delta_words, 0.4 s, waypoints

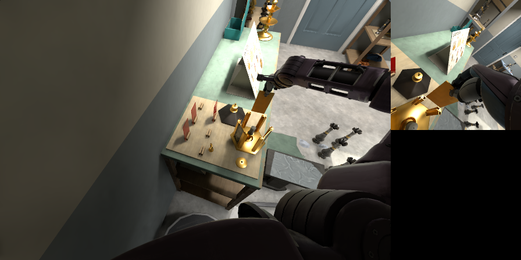R 289 453 482, -1 100 0, 28 0 96, 0, tips 13 36 104, 20 45 105, 5 45 105, -9 35 47, -18 35 42. Base. Head -18 56. Camera 719, 0 83 56, 100 0 0

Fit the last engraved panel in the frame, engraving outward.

R left 2 down 7 near 5 ccw 1t505534477i496481489m498482489r500500500l500500500 B500500500 E501500
